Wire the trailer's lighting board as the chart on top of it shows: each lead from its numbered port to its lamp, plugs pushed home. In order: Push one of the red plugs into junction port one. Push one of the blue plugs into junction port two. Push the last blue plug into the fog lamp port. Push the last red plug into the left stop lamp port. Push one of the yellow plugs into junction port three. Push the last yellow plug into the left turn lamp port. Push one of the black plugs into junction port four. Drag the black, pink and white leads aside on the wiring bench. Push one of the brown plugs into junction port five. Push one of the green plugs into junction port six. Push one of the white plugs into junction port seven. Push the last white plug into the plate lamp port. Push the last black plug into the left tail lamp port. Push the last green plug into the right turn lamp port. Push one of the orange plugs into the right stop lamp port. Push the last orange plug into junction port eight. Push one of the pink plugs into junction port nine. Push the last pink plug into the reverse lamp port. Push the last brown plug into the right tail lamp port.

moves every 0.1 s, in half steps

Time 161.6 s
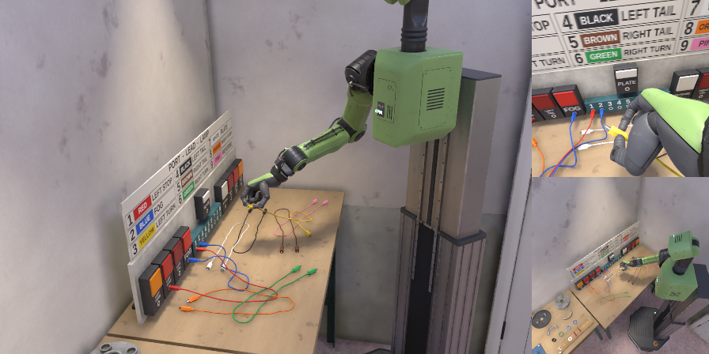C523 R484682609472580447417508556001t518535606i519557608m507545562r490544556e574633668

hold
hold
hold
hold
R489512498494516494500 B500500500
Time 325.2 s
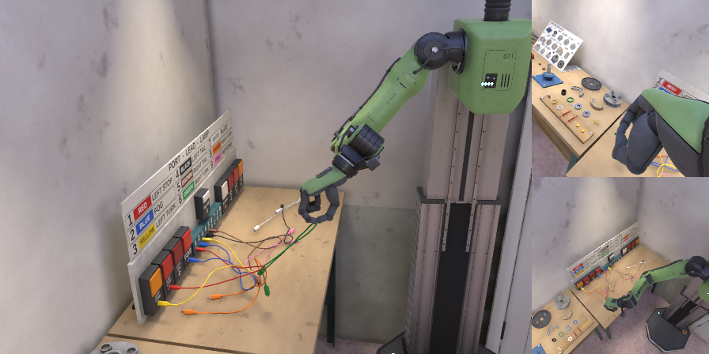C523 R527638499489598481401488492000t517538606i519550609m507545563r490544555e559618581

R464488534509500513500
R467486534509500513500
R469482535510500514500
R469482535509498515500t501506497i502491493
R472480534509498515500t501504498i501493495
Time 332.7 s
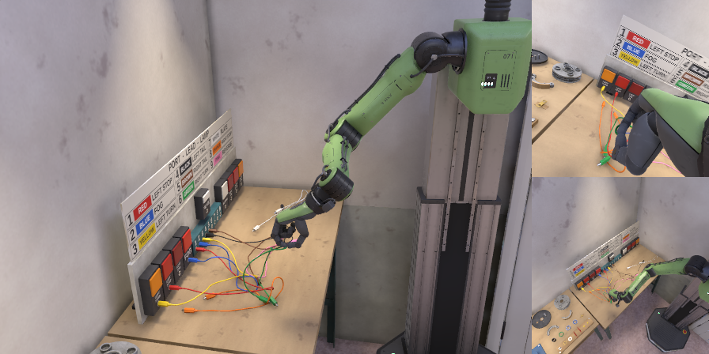C523 R509671528484598486405488529000t517537606i519550609m507544565r490542558e557618600

R445476494497504508500
R444480495497504508500
R442482494496504507500
R441484496496504507500
R440486498497506505500
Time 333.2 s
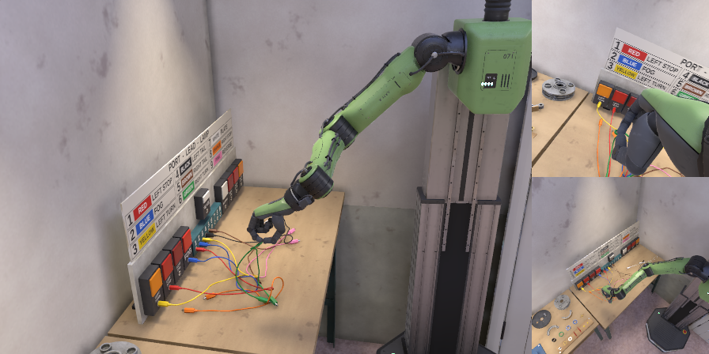C523 R493666526477596484407483533000t517537606i519550609m507544565r490542558e553614595

R442488499495506504500
R442488499495506504500
R440488502495506504500t501505498i502493495
R440490502492504505500t501506498i502492495m500501499r500500499
R440490502492504505500t501507497i502491494
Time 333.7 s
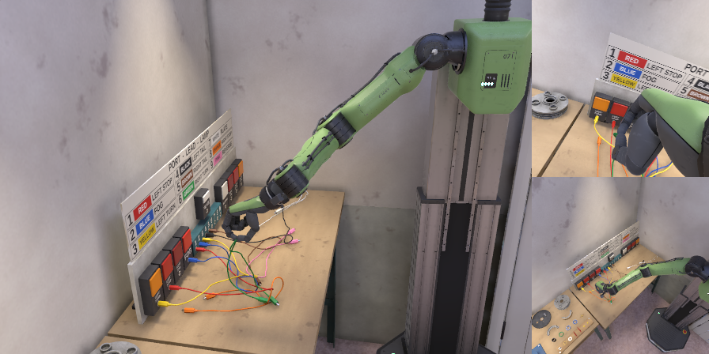C523 R476663525473594481410482539000t517537606i519550609m507544565r490542557e550610588

R440490505492500505500t501508497m500501498r500501499
R441492508490496508500t501508496i502490493
R441490511487494509500r500501499
R441486511488490511500
R445482513489486514500
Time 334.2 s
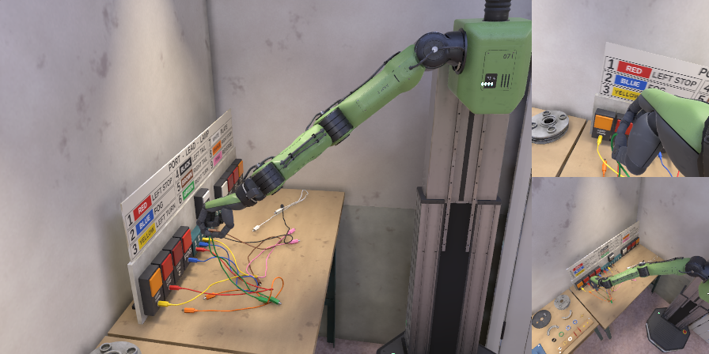C523 R459661527468590471409480537000t518538606i520550609m507545563r490544556e548605584

R448478515489484514500
R453468518493484515500
R461458518498486515500t500506498i501492495
R471450517506494513500t500504499i501494496
R484444518515502510500m500500501r500499501
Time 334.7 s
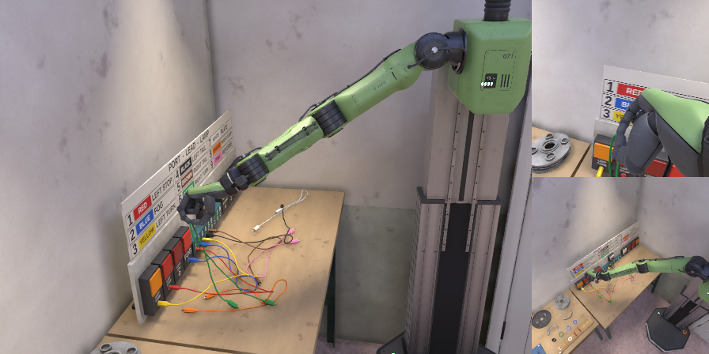C523 R447651531461585463409469526000t518537606i520550609m507545563r490544556e544600588

R497442519521510508500m500499502
R508446524524518503500r500499502
R514452530523524500500i499494495
R516460538523528498500t500505497i499493494
R513468546519530496500t500506497m500501499r500500499
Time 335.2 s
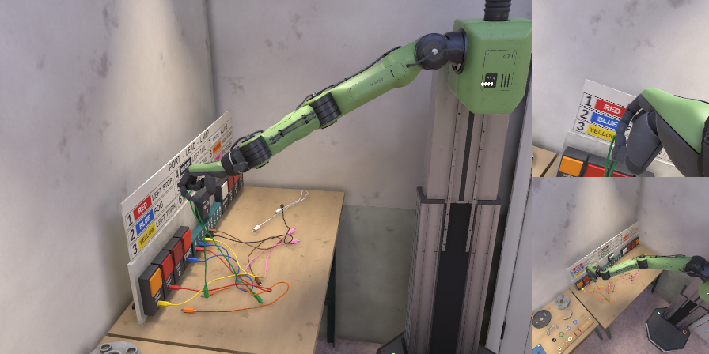C523 R448638539455589489415461534000t518537606i520550609m507544565r490542558e541595592

R511474550517530496500t501507497i501492494
R514480553515530495500t500508496i500491493r500501498
R515482555513532494500m500500499
R511486542510524495500t501508496i502490493
R505492522
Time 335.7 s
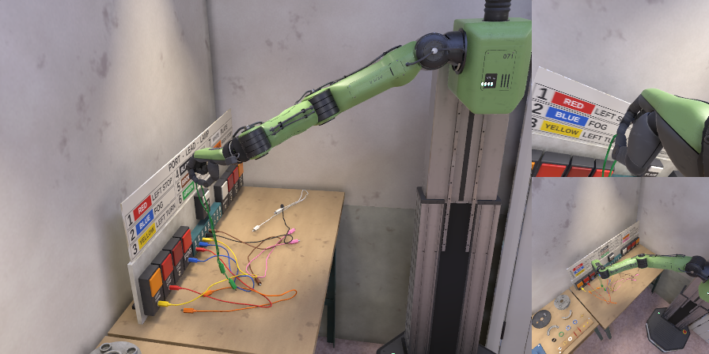C523 R451632554459590512424459551000t517538606i520550609m507545563r490543556e539593591

Rt501507497i502491494
Rt501504498i502494495
R502500501500500500500t501504499m500500501r500500501
Ri501494496r500499501
Rm500500502r500499502
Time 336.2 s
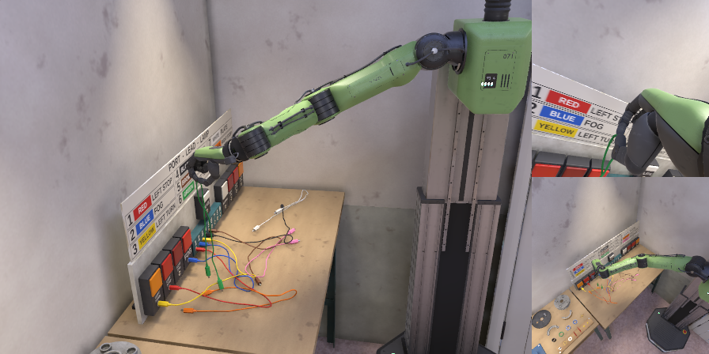C523 R452632554459590513425459551000t518537606i520550609m507545564r490543556e539592591

hold
hold
hold
hold
hold
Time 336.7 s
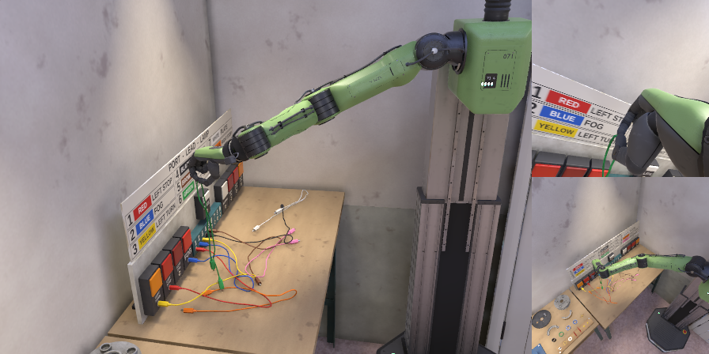C523 R452632554459590513425458551000t517537606i519550609m507545565r490542558e539592591

hold
hold
hold
hold
hold
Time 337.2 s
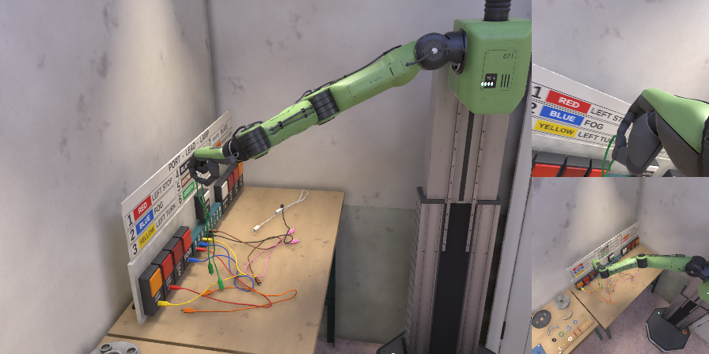C523 R452632554459590513425459551000t517537606i519550609m507545565r490542558e539592591

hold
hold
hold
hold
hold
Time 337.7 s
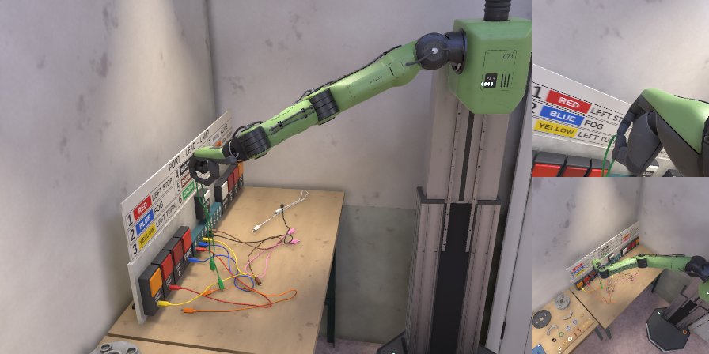C523 R452632554459590513425459551000t517537606i519550609m507545565r490542558e539592591

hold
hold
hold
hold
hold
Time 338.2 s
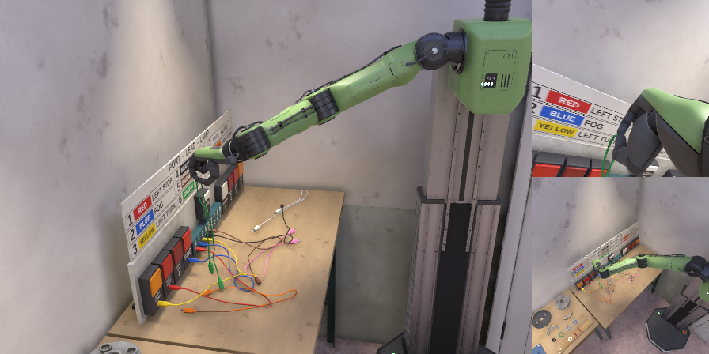C523 R452632554459590513425459551000t517537606i519550609m507545565r490542558e539592591

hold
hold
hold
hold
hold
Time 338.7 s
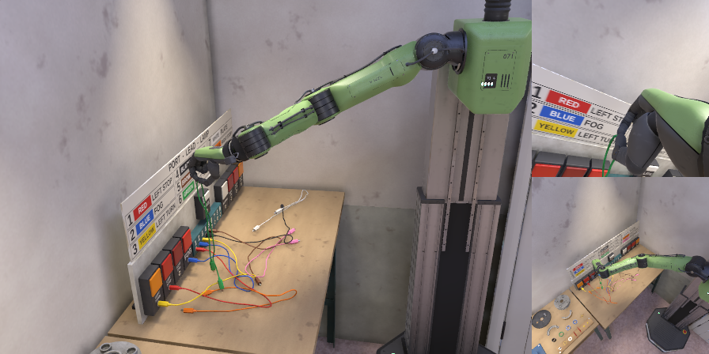C523 R452632554459590513425459551000t517537606i519550609m507545565r490542558e539592591

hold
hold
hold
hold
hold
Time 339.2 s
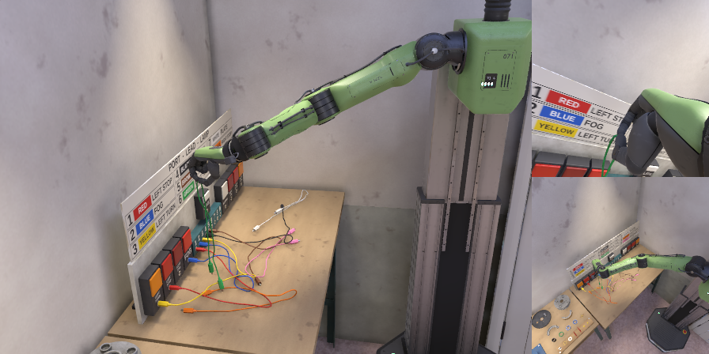C523 R452632554459590513425459551000t517537606i519550609m507545565r490542558e539592591

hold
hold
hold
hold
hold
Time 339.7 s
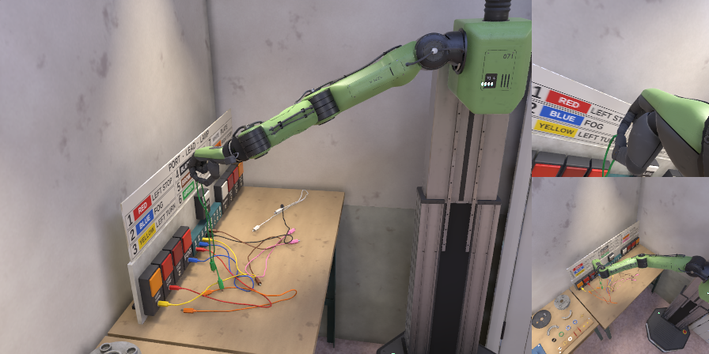C523 R452632554459590513425459551000t517537606i519550609m507545565r490542558e539592591

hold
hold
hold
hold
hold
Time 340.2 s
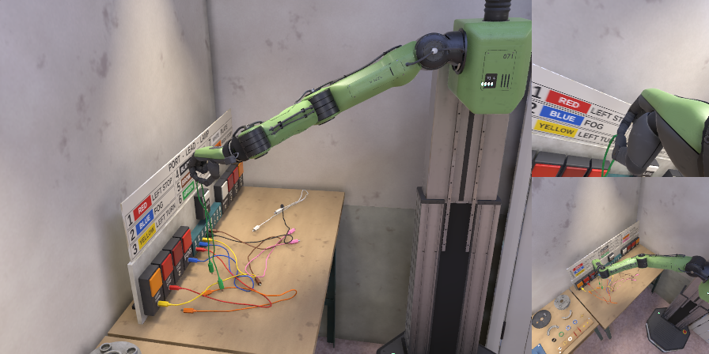C523 R452632554459590513425459551000t517537606i519550609m507545565r490542558e539592591

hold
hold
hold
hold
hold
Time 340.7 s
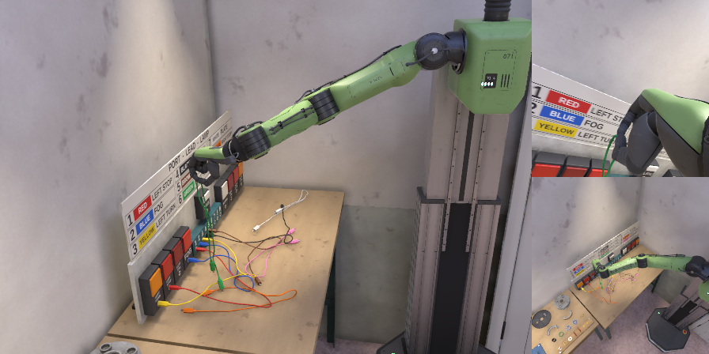C523 R452632554459590513425459551000t517537606i519550609m507545565r490542558e539592591

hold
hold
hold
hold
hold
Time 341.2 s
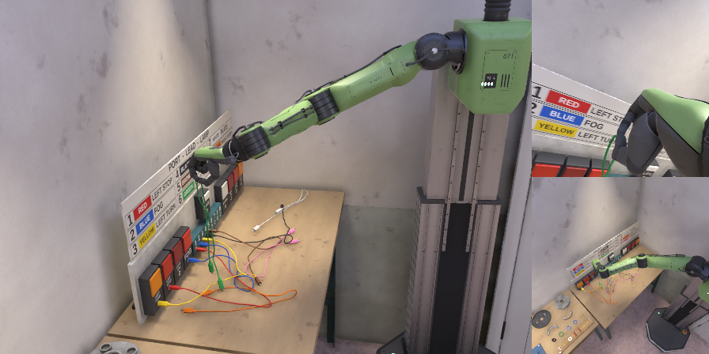C523 R452632554459590513425459551000t517537606i519550609m507545565r490542558e539592591

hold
R507488497506496501500
R512474496513492501500
R523462493519488503500
R532454490526482504500
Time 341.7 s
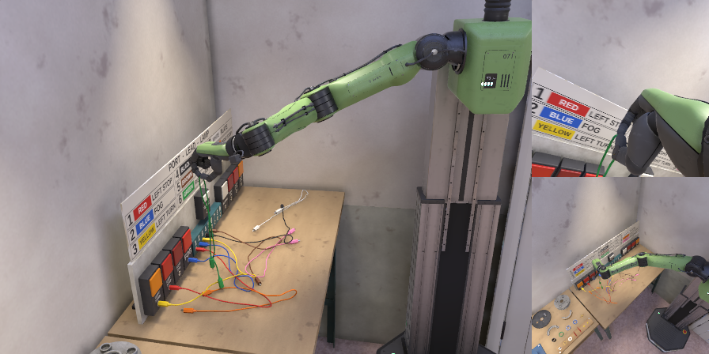C523 R454627554457588519423453543000t517537606i519550609m507545565r490542558e538591594

R543454484533476504500i502494495
R555460480538474503500t501505498i502493495
R566470478539472501500t501506497i501492494m500500499r500500499
R570480478539472501500t500507496m500500498
R573488485539472501500t501508496i501491493r500501498
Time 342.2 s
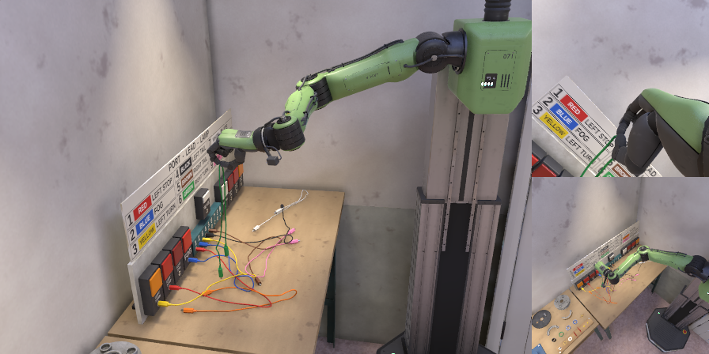C523 R469617549447577536419442504000t517537606i519550609m507545564r490542557e536583602

R574492487540472499500t501509496i502490493
R575494493542474498500
R575498500542474498500
R574508506542476498500
R572516512538476496500
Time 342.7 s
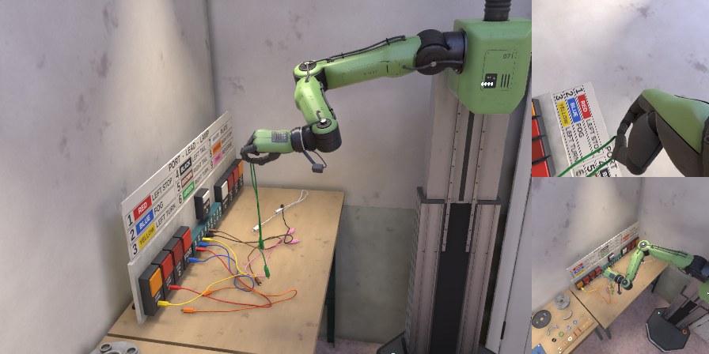C523 R489616549436560548423449461000t517537606i519550609m507545563r490543556e534574606

R570526516532478494500
R565534520527482491500
R558540524524484489500
R552544526517486487500
R547548527510492485500
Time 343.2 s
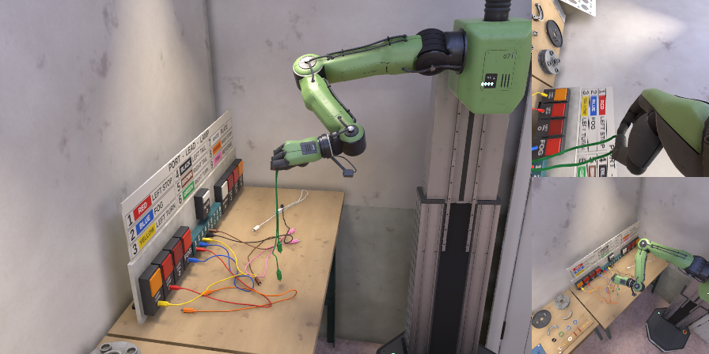C523 R506625554431553549429468437000t517537606i519550609m507545563r490543556e534571607

R541554528503496483500
R536556530499498483500t501507496i502491493
R531558529495502482500t501505498i502494495
R529560530491506480500t501504498i501494496r500500501
R528560531490508482500m500500501r500499501
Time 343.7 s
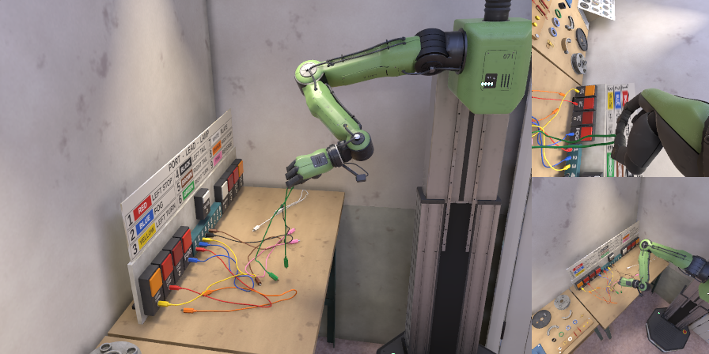C523 R516641563441565548425478437000t518537606i522550609m507545563r490543556e536578614

R527558536489510484500r500499502
R526556538489512484500m500499502
R525556539488514485500
R524554541487516487500
R523552545487518487500
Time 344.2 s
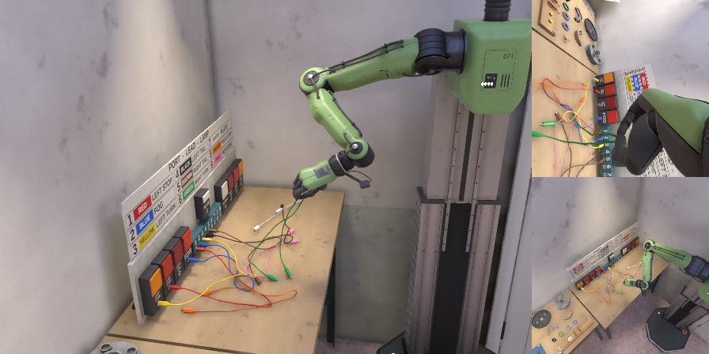C523 R523657573457578546416483449000t517537606i519550609m507544565r490542558e540584623

R523552545489520488500
R522552547489522488500
R521552546488522490500
R520552548488524490500
R520552548486524491500
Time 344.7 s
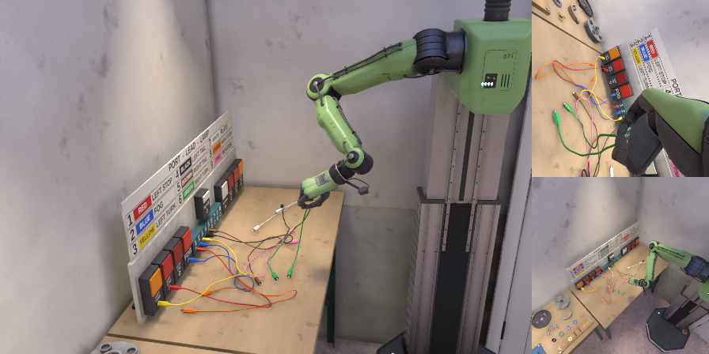C523 R529672586475587543406488469000t517537606i519550609m507544565r490542558e547591633

R520552548486524491500
R520554548486524491500
R517554548488526493500
R517554548487526494500
R518552547487526494500
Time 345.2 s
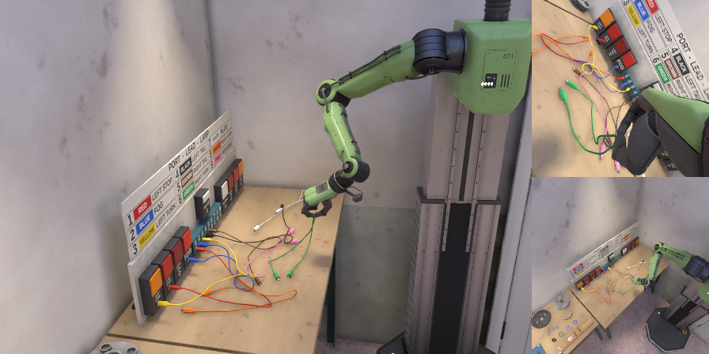C523 R535687599491593536400492494000t517537606i519550609m507544565r490542558e556597641

R519552549487526494500
R519552549489526495500
R518550551488528497500
R518550551489528498500
R518550551489526498500
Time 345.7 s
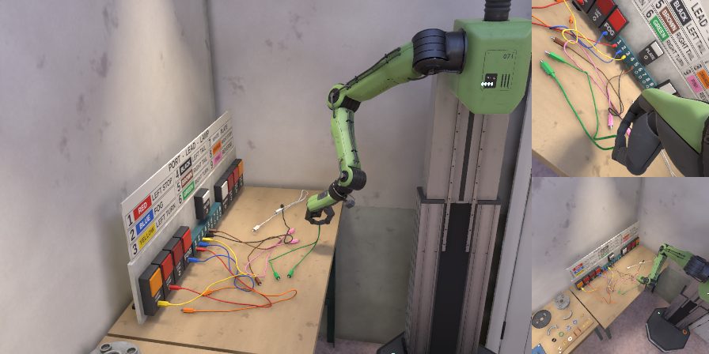C523 R540701613502597526402496521000t517537606i519550609m507544565r490542558e566602648

R518550551491526499500
R518550554493526500500
R516548553493526500500
R514544549493524500500
R510528530496516502500
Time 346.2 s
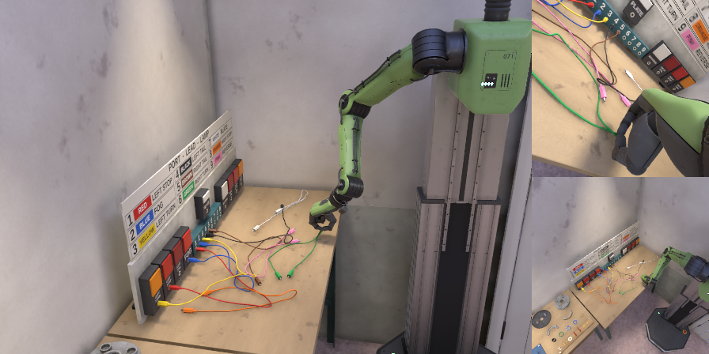C523 R545715627508598517410500544000t517537606i519550609m507544565r490542558e575608651

hold
R500500500500500500500
hold
hold
R505514518499508502500
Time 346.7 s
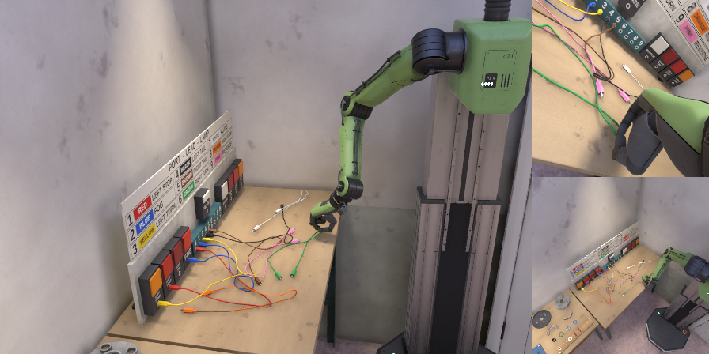C523 R545716628508598516411499546000t517537606i519550609m507544565r490542558e576609651

R510528532497514501500
R510526530497514501500
R506518520497510501500
R505510510
R502502504500502500500
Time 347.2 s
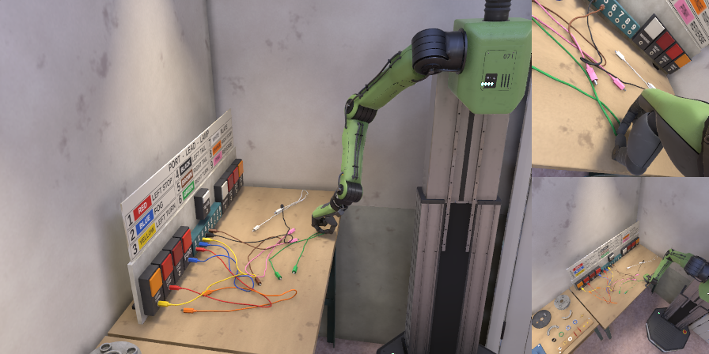C523 R547722634509599513416500555000t517537607i519550609m507544565r490542558e580612651

hold
hold
R500502500i501495496
Rt500501499i500500497m499500502r500499502
Rt500495501i499510499m499500504r500499505
Rt500491500i498516499r500498507
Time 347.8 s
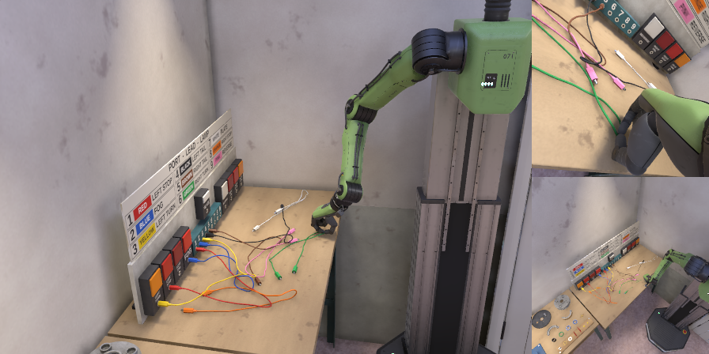C523 R547722634509599513417500555000t517535607i519555607m506544568r490541561e580612651

R500490500t500490501i498515501m500498505r500499506
R500480500501498503500t500494500m500498504
R500468500501498503500m500500505
R501462498500498504500
R501464498
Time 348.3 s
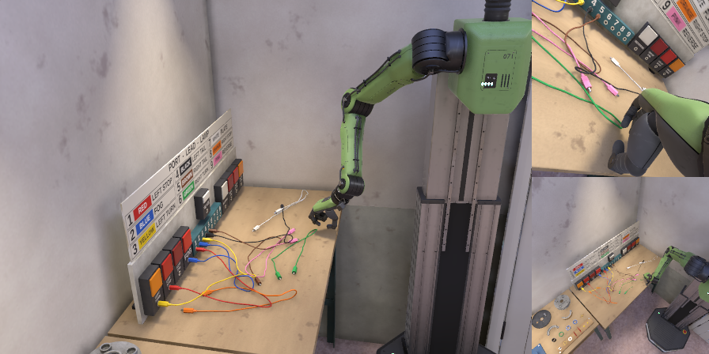C523 R547714634506599513416498554013t517527607i517567608m506543574r490540566e577607654

R500472500501498503500
R502484501
hold
hold
hold
R509494475495486492500
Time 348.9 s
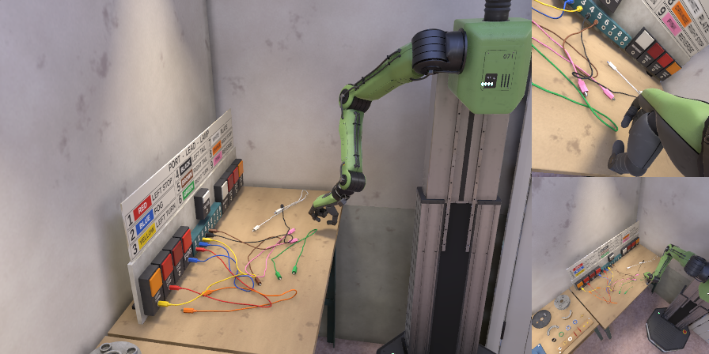C523 R547711635505599514415497553013t517527607i517567608m506543574r490540566e575604655

R520488446489470484500
R530482426486454477500
R536480412483444475500
R541474405482440477500
R543472404481440478500
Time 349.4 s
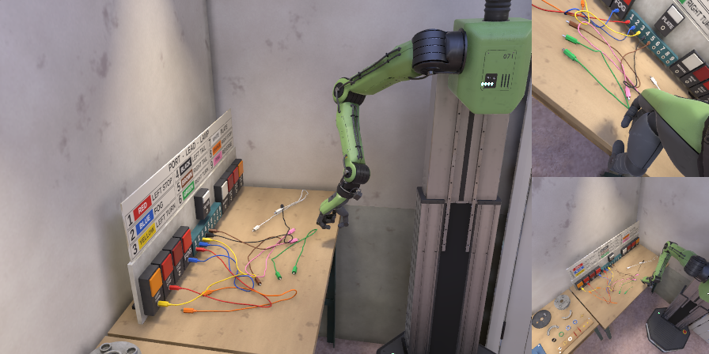C523 R555706614521598506403520512013t517527607i517567608m506543574r490540566e569597655

R545470406481440481500
R545466406479442484500
R543464409479444489500
R539466418481448493500
R534470431483458494500
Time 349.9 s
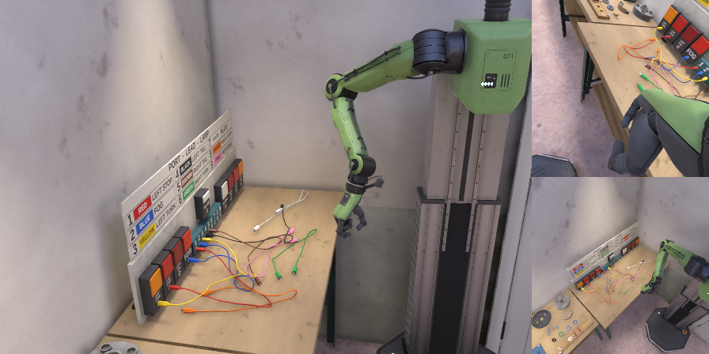C523 R567697589530595504415529456013t517527607i517567608m506543574r490540566e563594651

R526476448486468496500
R514486471491482499500
R505496489
R501500498
hold
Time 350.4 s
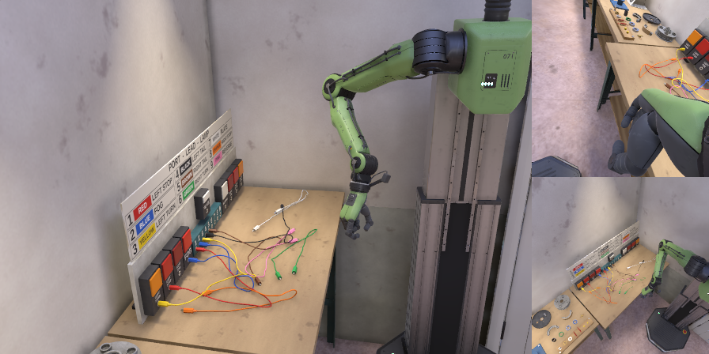C523 R571694581531595502423526441013t517527607i517567608m506543574r490540566e561593650

B500500499
B502500495
B507500488
B512500479
B516500470
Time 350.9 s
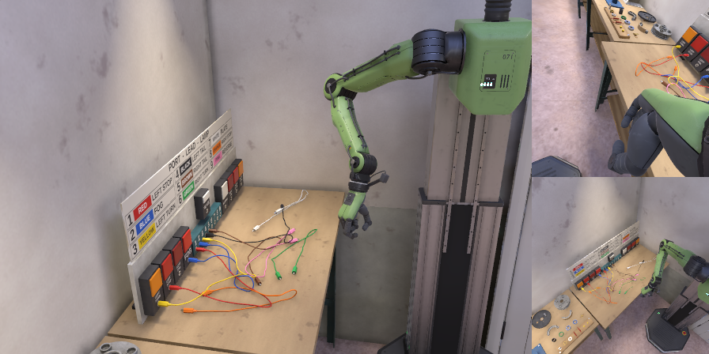C523 R569694582531595500421526445013t517527607i517567608m506543574r490540566e562593650

B520499462
R500500500 B525499454
R499500502 B529499448
B532498442
B535498435
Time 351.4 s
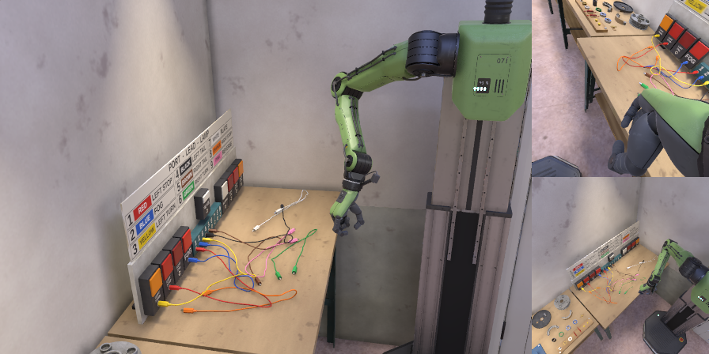C523 R563694586531595494411526462013t517527607i517567608m506543574r490540566e568593654

R500500500 B538498431
B540497427
B542497423
R500500500500502500500 B543497422
B544496420
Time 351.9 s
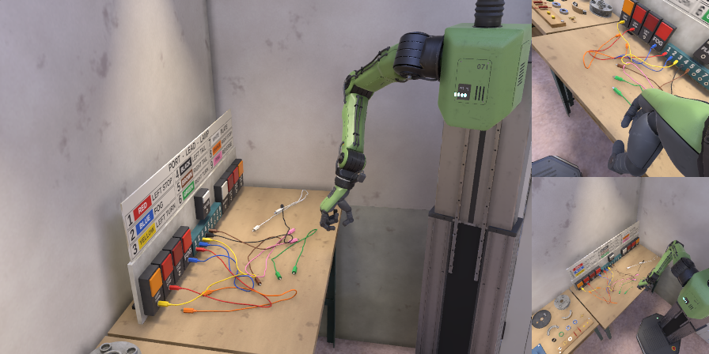C523 R554694593528595485404527490013t517527607i517567608m506543574r490540566e579593657

B544496419
B544496421
B543497424
B542497425
B540497427
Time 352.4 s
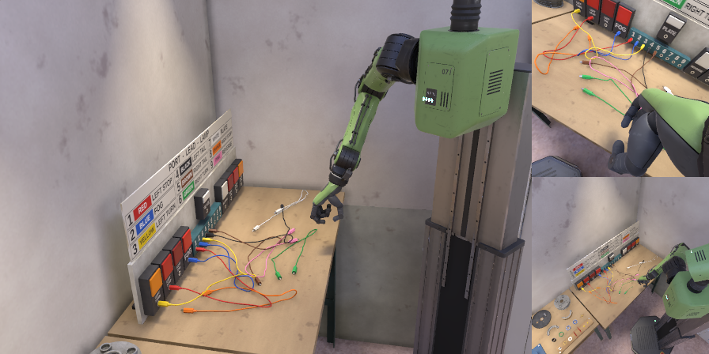C523 R548694603522595478405527519013t517527607i517567608m506543574r490540566e591593656

B537497431
B534497437
B532498444
B529498451
B524498456
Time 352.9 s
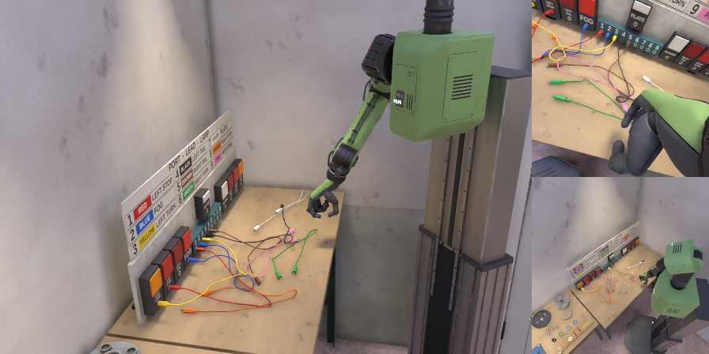C523 R545694611517595473412527540013t517527607i517567608m506543574r490540566e600593654

B520498463
B516499472
B511499481
R500500500500498500500 B506499488
R499500497
